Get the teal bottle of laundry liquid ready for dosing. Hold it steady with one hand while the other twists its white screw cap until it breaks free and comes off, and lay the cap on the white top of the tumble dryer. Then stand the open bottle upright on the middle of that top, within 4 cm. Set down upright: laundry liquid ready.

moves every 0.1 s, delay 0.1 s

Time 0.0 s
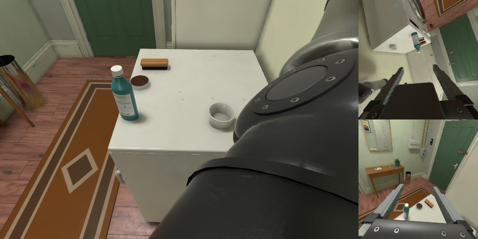C548 R495486342432529568570495572080e564524329 L416542272539537584413483547080e412571183

hold
R498502502 L501501502500501501500
R495505505500499500500 L503501504499502503500
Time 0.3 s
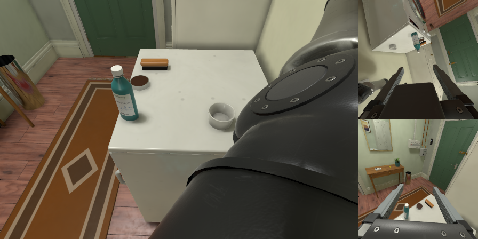C548 R495486342432529568570495572080e564524329 L416543273539538584414483548080e412571183

R488511511499498499500 L506502508498505506500
R482518517498497498500 L509503512498507508497
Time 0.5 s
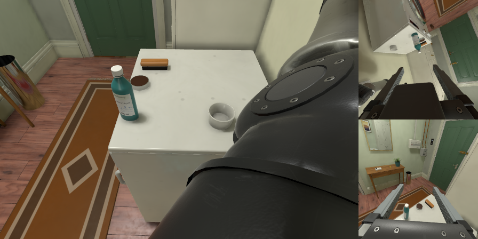C548 R493488344431530567569495573080e562526330 L417543274540540582416480551080e410569185

R477527522497496497500 L512504516498509510500
R475534524497495497500 L514505518497511513500
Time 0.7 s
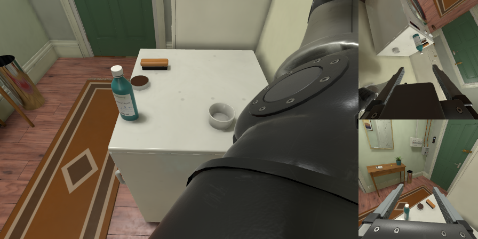C548 R488494349430533564566495575080e559531332 L420544277542544579421475556077e409568189

R476538523497495497500 L514506519497511514500
R478541520497495497500 L514506519497511514500
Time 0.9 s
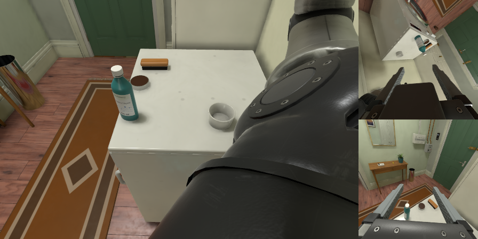C549 R482502354429536560563496577080e554540334 L423545281544551574429469563077e407565194

R481545516497495497500 L515505519496512514500
R484548514497495497500 L514505520496512514496
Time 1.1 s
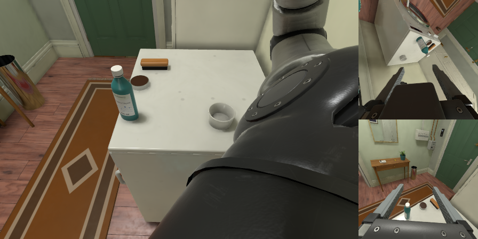C548 R478512357427539556560496580080e549550333 L426546286545557569439464570077e405562201

R487549510497495497500 L514506520497512514500
R490550506498495497500 L514505519497511514500
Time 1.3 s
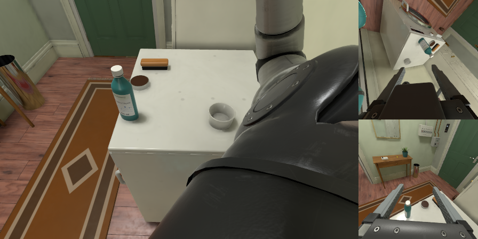C549 R475522359426542552556497583080e546560330 L429548290545563563449460576073e404559207

R493551503498495497500 L513505518497511514500
R496552501497495497500 L513505519497512514497
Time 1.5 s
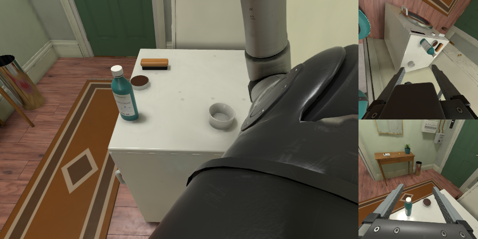C548 R473533360425544549553497585080e544569324 L432549294543569558460457581073e404555213

R499552498497496497500 L513505519497512514500
R500552495497496497500 L513505519497511515500
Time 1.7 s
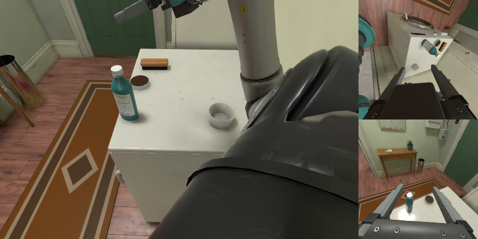C548 R473547360424547544549498587080e545578317 L435550299540576551475455586070e404551220

R502552493498496497500 L513505519497511514500
R504552492498496497500 L513505519496511514500e505477525
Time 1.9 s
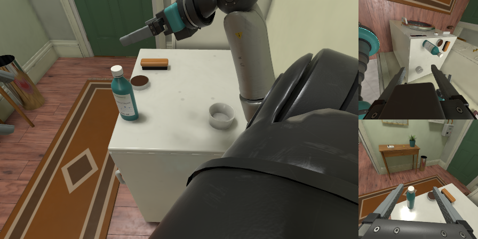C548 R473556358423549542547498588080e546584309 L437551303536580547485455588070e405547226

R506550490498496497500 L512505519496511514500e505474523
R507550489497496498500 L511504519497512514496
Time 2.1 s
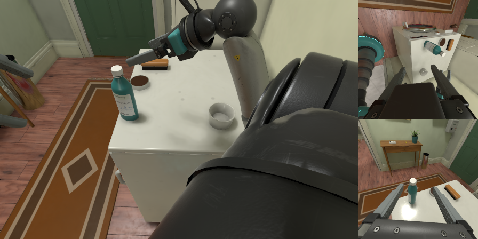C548 R474567356423551539544498590080e548589300 L440552307532585542497457590070e407542231

R507547489497497498500 L511504520497512514500
R507542489498497498500 L512504520497511514500
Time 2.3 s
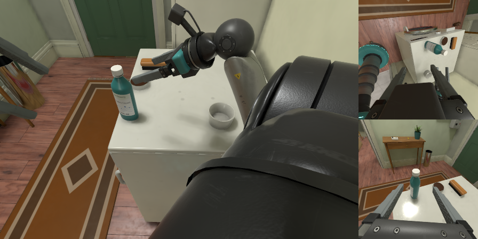C548 R476577354423553536542500591080e549592291 L442553311527589537509459591066e409537237

R506532491499498498500 L512505519497511514500
R504520494499499499500 L511504519497512514500e516475522
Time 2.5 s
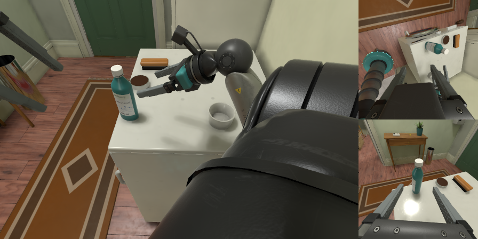C548 R477585352423554534540500592080e551593285 L445554315520592533521463591066e413533242

R502511497 L510504520497512514500e518475522
L511503521497511514496e522477522
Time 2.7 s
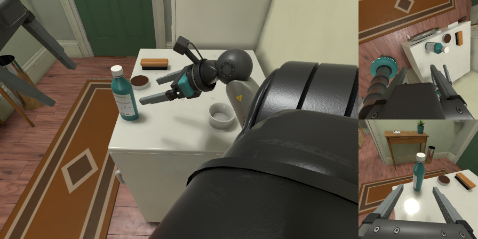C548 R477588351423554533540500592080e551594282 L447555320513595529533468589066e417528247

L511504519497510513500e522481519
L509503517498510512500e521480517
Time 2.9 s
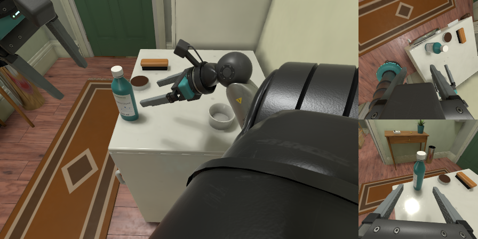C548 R477588351423554533540500592080e551594282 L450556324506596526543474587062e421523251

L506501513499508509500e516485511
L504501509499505506500e513491509
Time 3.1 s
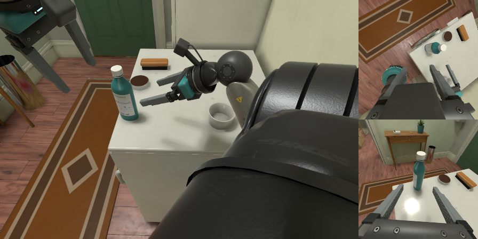C548 R477588351423554533540500592080e551594282 L451556327501597525550478584062e425520254

L502501505499502503500
R500500500 L501500502500501502500
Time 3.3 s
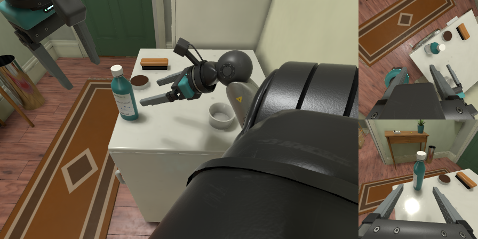C548 R477587351423554533540500592080e551594282 L452556328499597524552480583062e427519255

hold
hold
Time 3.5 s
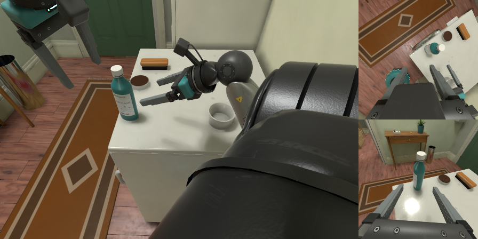C548 R477587351423554533540500592080e551594282 L452557328498597524553481583062e427519256

R499501500
R497504501
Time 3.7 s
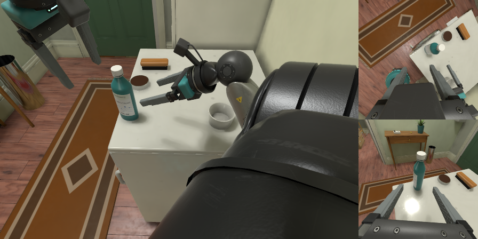C548 R477588351423554533540500592080e551594282 L452557328498597524553481583062e427519255

R493507504 L500500500500500499496
R486515507
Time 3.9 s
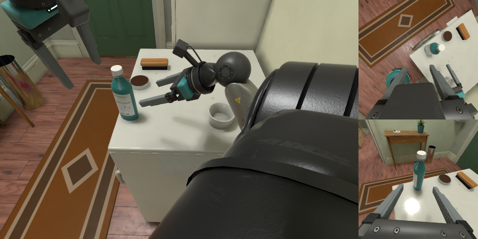C548 R476589352423554533540500592080e550594283 L452557328498597524553480583059e427519256

R479522510 L500500500500500500497
R474527512
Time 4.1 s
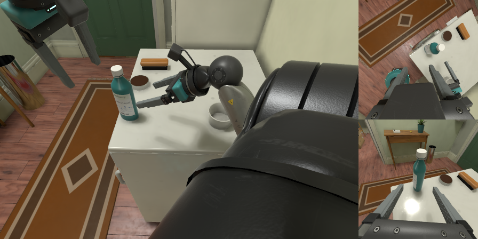C548 R472594354423554533540500592080e548595283 L452557328499597524553480583056e427519255

R471528514500500500496
R471524514e477505506
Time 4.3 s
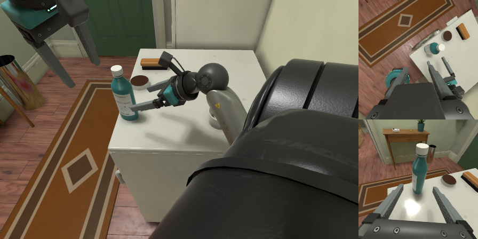C548 R465600356423555533540500592077e543596284 L452556328498597524553480583056e427519255

R473519513500500500494e477504507
R475513511
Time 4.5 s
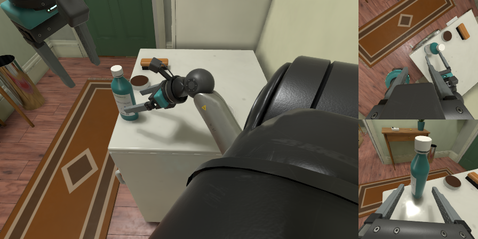C548 R459604359423555533539500592071e538597285 L452557328498597524553480583056e427519255

R476509511
R480505509
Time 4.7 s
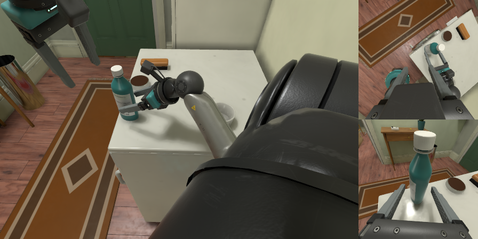C548 R454606361423555533539500592071e534597288 L452557328498597524553480583056e427519255

R487502506500500500460
R494501503500500500460
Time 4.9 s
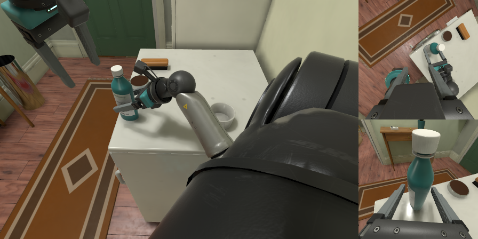C548 R451607363423555533539500592062e532597289 L452557328498597524553480583056e427519255

R498500501500500500460
R499500500500500500460
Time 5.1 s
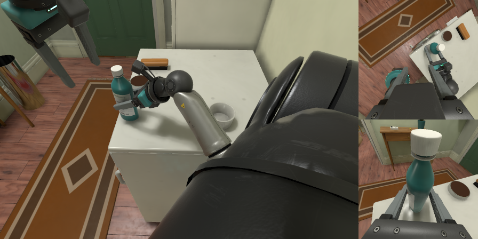C548 R450607363423555533539500592047e532597290 L452557328498597524553480583056e427519255

R500499500500500500490
R500499500500500500490
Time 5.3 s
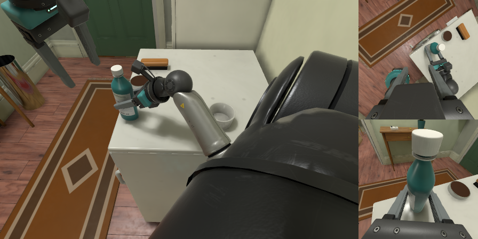C548 R450607363423555533539500592047e532597290 L452557328498597524553480583056e427519255

R500499500500500500490
hold
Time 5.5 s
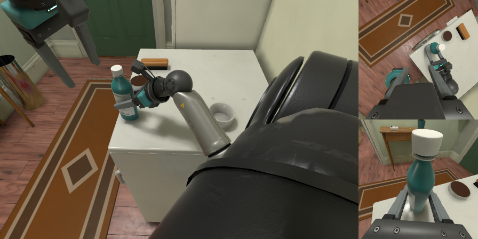C548 R450607363423555533539500592047e532597290 L452557328498597524553480583056e427519255

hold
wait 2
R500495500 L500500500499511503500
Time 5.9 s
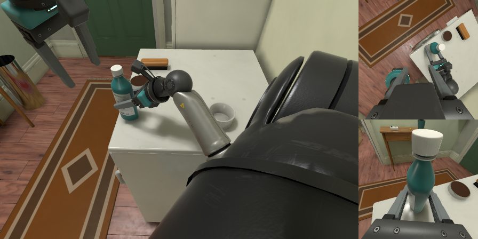C548 R450607363423555533539500592047e532597290 L452557328498597524553480583056e427519255

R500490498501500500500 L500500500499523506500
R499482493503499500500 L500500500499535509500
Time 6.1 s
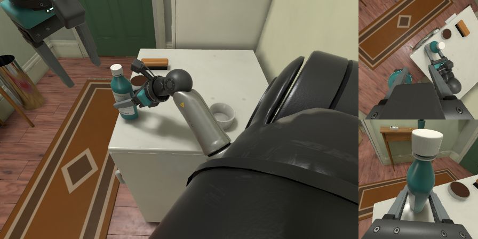C548 R450605363423555533539500592048e532597290 L452557328498597524566483573056e427518255

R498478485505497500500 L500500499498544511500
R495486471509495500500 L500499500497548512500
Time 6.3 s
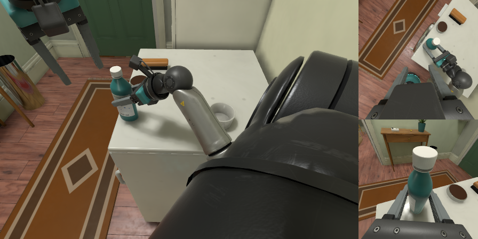C548 R450599359422553534537495593049e533597290 L452557328499597524591491541056e427518255

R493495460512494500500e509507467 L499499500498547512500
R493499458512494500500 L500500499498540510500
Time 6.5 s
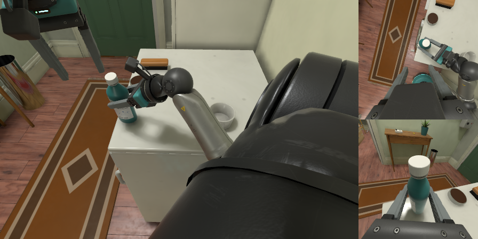C549 R448599352421550535534488593050e534598283 L452556328498597524599498516056e427517255

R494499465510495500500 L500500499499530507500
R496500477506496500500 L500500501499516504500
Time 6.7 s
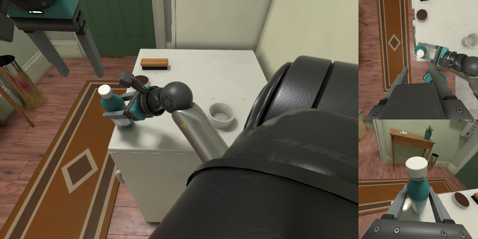C548 R447599344420547536530480593051e537599277 L452557328499597524600503492056e427516255

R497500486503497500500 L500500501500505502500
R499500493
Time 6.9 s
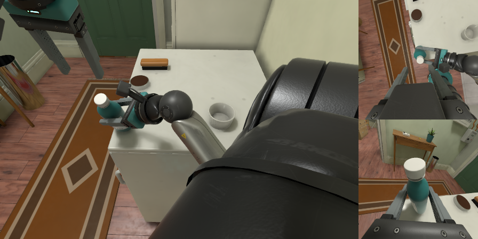C548 R447599341419546535528478593052e538599274 L452557328498597524599505488056e427516255

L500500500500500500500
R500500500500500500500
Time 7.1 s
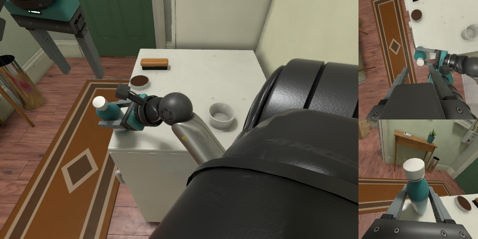C548 R447599340419546535528478593051e538599274 L452557328498597524599505487056e427516255

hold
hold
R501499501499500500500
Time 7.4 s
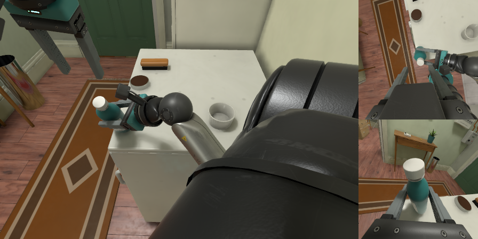C548 R446599340419546535528478593051e538599274 L452557328498597524599505487056e427516255

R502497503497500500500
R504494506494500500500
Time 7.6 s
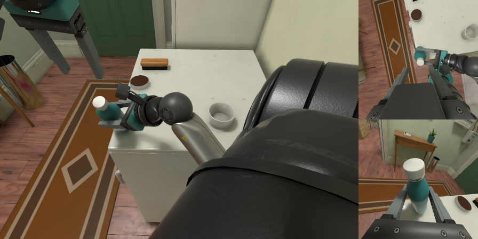C548 R447599340419547535528479594051e538599275 L452557328498597524599505488056e427516255

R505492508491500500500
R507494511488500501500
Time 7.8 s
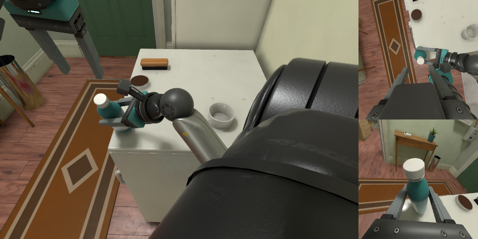C548 R448597342419549532528484595051e537599279 L452557328498597524599505488056e427516255

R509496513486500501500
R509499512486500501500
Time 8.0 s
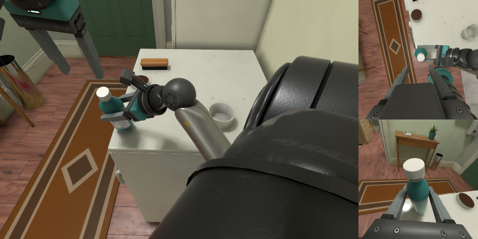C548 R449596344418551527528494596051e537598284 L452557328498597524599505488056e427516255

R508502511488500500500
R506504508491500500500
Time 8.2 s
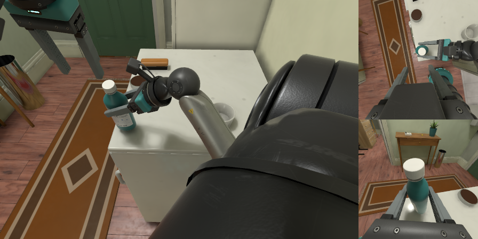C548 R451596347418553522528504596051e537597288 L452557328498597524599505488056e427516255

R504504506494500500500
R502505503
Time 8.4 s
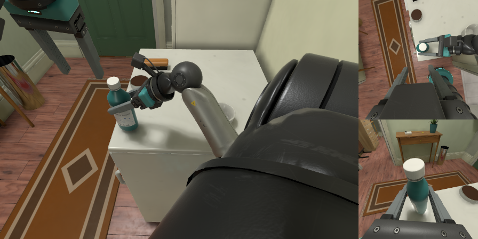C548 R452597348418555518528510596051e537596289 L452557328498597524599505488056e427516255

R501505501499500500500
R500504500
